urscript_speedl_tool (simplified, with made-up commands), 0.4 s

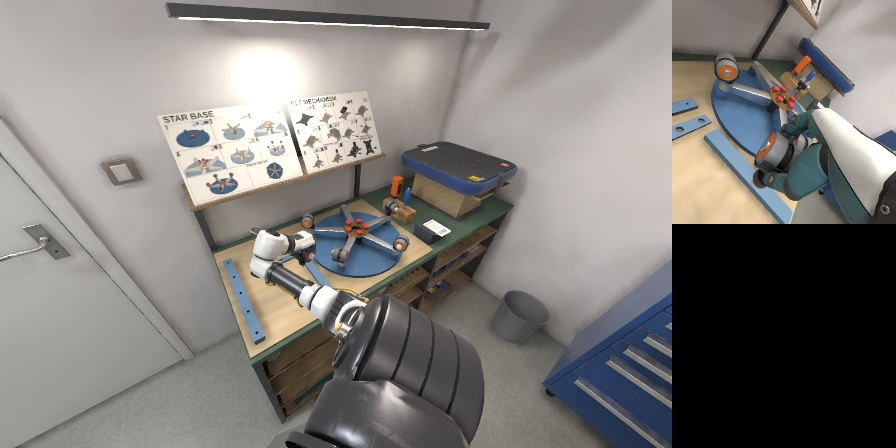R -113 622 630, 15 97 21, 58 -26 77, 46, tips 19 16 125, 25 77 125, 9 77 125, -10 43 56, -22 42 51. Base. Head -65 38. Camera 813, 0 61 79, 100 0 0

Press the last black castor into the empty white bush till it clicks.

speedl(in_tool([-0.001, -0.001, -0.002, 0.00, 0.00, 0.00]), a=5)
rq_move(173)
set_thumb([0.000, 0.000, 0.000])
set_index([0.000, 0.000, 0.000])
set_middle([0.000, 0.000, 0.000])
set_ring([0.000, 0.000, 0.000])
set_little([0.000, 0.000, 0.000])
set_base([-0.099, -0.165, 0.139])
set_head([0.00, 0.00])
